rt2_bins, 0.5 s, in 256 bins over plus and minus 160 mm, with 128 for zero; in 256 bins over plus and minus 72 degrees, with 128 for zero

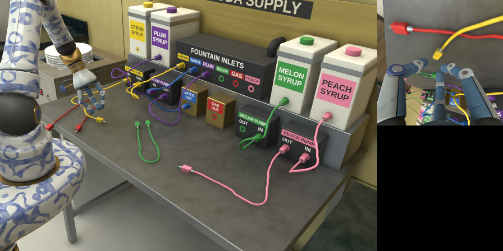R 427 199 60, 14 -49 -86, 98 20 4, 20, tips 0 -36 147, 8 5 147, -8 5 147. Base. Camera -230 -817 648, 66 57 -49, 67 -74 4

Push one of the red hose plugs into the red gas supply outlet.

0 130 126 105 126 128 128 218 128 128 128 128 128 128 128 128 128 128 128 128
